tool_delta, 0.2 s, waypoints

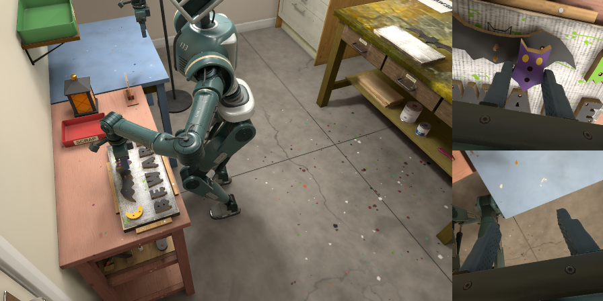R -403 800 1517, 0 100 0, -19 0 98, 70. L -377 951 789, -1 100 2, -32 -2 95, 36. Base. Camera 1027, 1 74 67, 100 -1 0

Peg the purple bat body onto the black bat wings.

R500500500 L504466507500500496464 B500500500
